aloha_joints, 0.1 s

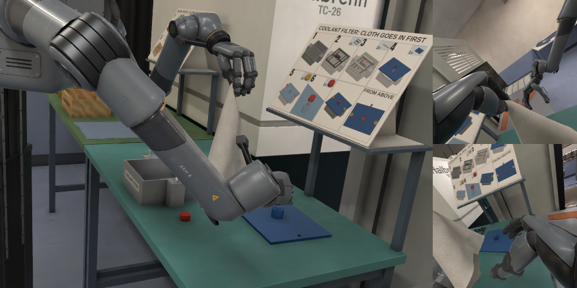R joints 67 58 -110 77 22 44 117, 573 -103 1002, -42 76 -50, 88 48 0, 76, tips 17 0 124, 28 93 125, 6 93 125, -17 93 121. L joints 17 22 -21 139 33 -77 7, 499 33 1193, 30 -30 -91, -64 64 -42, 0, tips 14 -43 123, 24 -49 125, 6 -50 125, -13 -48 121. Torso joints 784. Base. Camera 558 -1060 1366, -9 96 -28, 99 12 10
[0.303, 0.392, -0.363, 2.425, 0.583, -1.352, 0.131, 0.00, 0.014, -0.043, 0.123, 0.024, -0.049, 0.125, 0.006, -0.050, 0.125, -0.013, -0.048, 0.121, 1.174, 1.011, -1.912, 1.341, 0.385, 0.771, 2.039, 0.80, 0.017, 0.000, 0.124, 0.028, 0.093, 0.125, 0.006, 0.093, 0.125, -0.017, 0.093, 0.121, 0.784, 0.000, 0.000, 0.000]

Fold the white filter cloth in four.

[0.329, 0.422, -0.281, 2.382, 0.831, -1.342, -0.022, 0.01, 0.022, -0.078, 0.105, 0.022, -0.027, 0.114, 0.006, -0.037, 0.118, -0.012, -0.048, 0.121, 1.174, 1.011, -1.912, 1.341, 0.386, 0.771, 2.039, 0.80, 0.017, 0.000, 0.123, 0.028, 0.093, 0.125, 0.006, 0.093, 0.125, -0.017, 0.094, 0.121, 0.784, 0.000, 0.000, 0.000]
